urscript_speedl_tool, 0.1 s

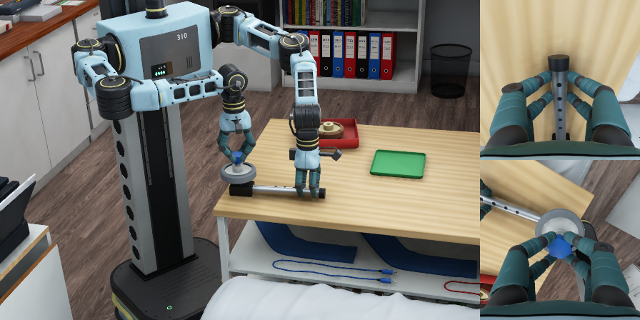R -59 864 1734, 0 100 0, -99 0 -15, 8, tips 19 -12 130, 19 13 130, -19 13 130, -19 -12 129. L 131 961 1690, 0 100 0, -25 0 -97, 18, tips 19 16 130, 19 -19 131, -19 -18 131, -19 17 131. Base. Camera 1769, -3 45 89, 100 6 0

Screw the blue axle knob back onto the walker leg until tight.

speedl(in_tool([-0.005, -0.006, 0.006, 0.00, 0.00, 0.00]), a=5) # right
rq_move(255) # right
set_thumb([0.000, -0.010, 0.000]) # right
set_index([0.000, 0.000, 0.000]) # right
set_middle([0.000, 0.010, 0.005]) # right
set_ring([0.000, 0.000, 0.000]) # right
speedl(in_tool([0.000, 0.000, 0.000, 0.00, 0.00, 0.00]), a=5) # left
rq_move(247) # left
set_thumb([0.000, 0.000, 0.000]) # left
set_index([0.000, 0.000, 0.000]) # left
set_middle([0.000, 0.000, 0.000]) # left
set_ring([0.000, 0.000, 0.000]) # left
set_base([0.000, 0.000, 0.00])
